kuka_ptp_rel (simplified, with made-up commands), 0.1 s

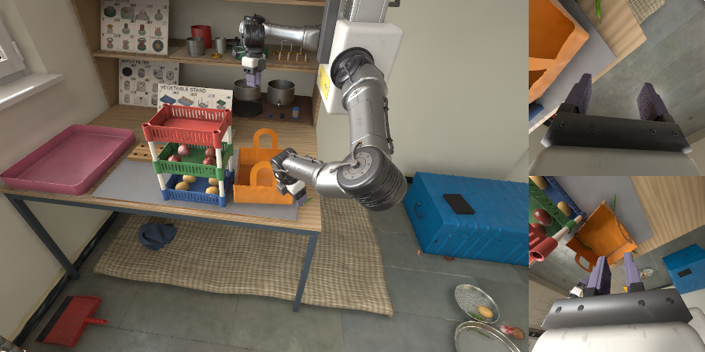R joints 90 32 -83 130 95 -96 -52, 357 -81 425, 0 0 -100, -49 -87 0, 24. L joints 35 81 -83 137 68 -63 -88, 190 315 173, -26 -20 -95, -59 81 0, 72. Torso joints 462. Base. Camera 307 997 813, -1 -77 -63, -100 -2 4

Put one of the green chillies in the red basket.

R: PTP_REL {A1 -0.01, A2 -0.05, A3 0.00, A4 -0.02, A5 -0.01, A6 0.02, A7 0.03}
L: PTP_REL {A1 -2.36, A2 -1.54, A3 -1.25, A4 -0.09, A5 -2.04, A6 2.23, A7 3.10}
